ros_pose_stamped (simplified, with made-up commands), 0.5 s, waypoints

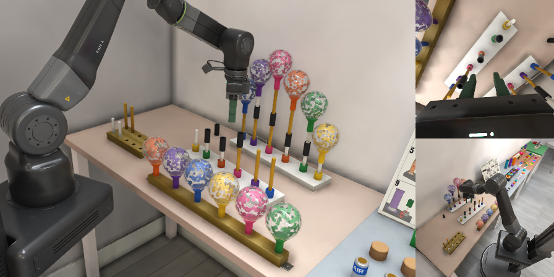R 552 -299 202, 0 0 -100, 94 34 0, 37. Base. Camera -518 -669 661, 83 35 -43, 41 -91 4
pose: {position: {x: 0.5524, y: -0.2987, z: 0.2015}, orientation: {x: -0.573, y: -0.820, z: -0.001, w: 0.001}}
gripper: {position: 0.0374}
base: {forward: 0.0000, left: 0.0000, turn_left: 0.000}

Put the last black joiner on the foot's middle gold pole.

pose: {position: {x: 0.6588, y: -0.2073, z: 0.1479}, orientation: {x: -0.569, y: -0.822, z: 0.001, w: 0.002}}
gripper: {position: 0.0495}
base: {forward: -0.0001, left: 0.0000, turn_left: 0.000}
